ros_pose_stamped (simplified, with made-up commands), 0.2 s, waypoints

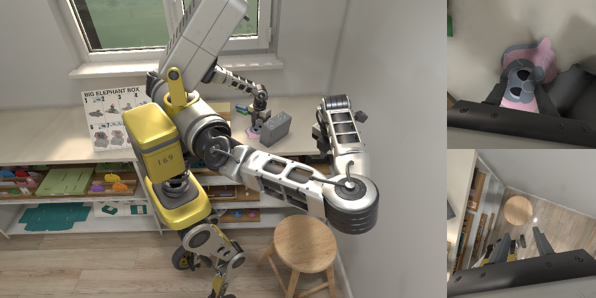R 371 -290 318, 21 0 -98, 0 -100 0, 46. L 532 269 18, 0 0 -100, 30 -95 0, 56. Base. Camera -195 -650 923, 36 65 -67, 85 -52 -5
right_pose: {position: {x: 0.3714, y: -0.2897, z: 0.3180}, orientation: {x: -0.994, y: -0.002, z: -0.105, w: 0.001}}
right_gripper: {position: 0.0464}
left_pose: {position: {x: 0.5320, y: 0.2693, z: 0.0178}, orientation: {x: -0.988, y: -0.154, z: -0.001, w: 0.000}}
left_gripper: {position: 0.0557}
base: {forward: 0.0000, left: 0.0000, turn_left: 0.000}

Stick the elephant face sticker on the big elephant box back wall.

right_pose: {position: {x: 0.3726, y: -0.2894, z: 0.3179}, orientation: {x: -0.995, y: -0.001, z: -0.104, w: 0.000}}
left_pose: {position: {x: 0.5310, y: 0.2691, z: 0.0237}, orientation: {x: -0.988, y: -0.154, z: -0.001, w: 0.000}}
left_gripper: {position: 0.0560}
